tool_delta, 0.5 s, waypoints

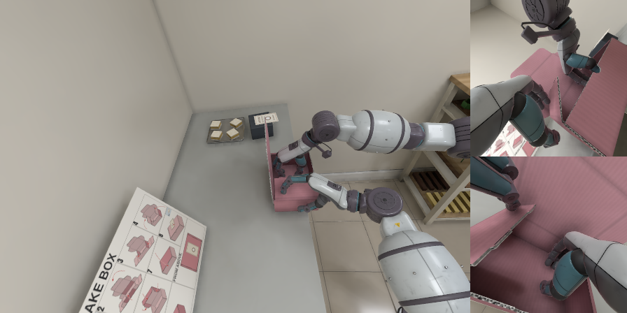R 106 726 606, -1 100 0, -99 0 16, 37, tips 22 29 153, 30 85 154, 6 87 154. L 93 657 437, -74 67 10, 51 65 -56, 66, tips 21 -15 154, 29 -104 155, 6 -99 155. Base. Camera 1549, -12 69 71, 99 17 0

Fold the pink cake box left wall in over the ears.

R499500515498500500501t500501500i500502500m500501500 L513501523504494540486t500493500i501509500m500507500 B500500500
